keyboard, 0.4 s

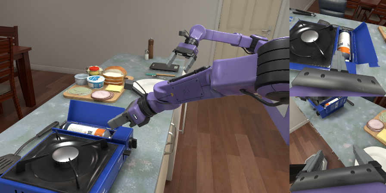R 172 313 1111, -49 72 -50, -73 -3 68, 94. L -83 385 664, -77 60 20, 25 0 97, 0. Camera 522, 2 39 92, 100 -5 0

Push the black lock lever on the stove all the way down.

L> d36 f30 s27 i1 j3
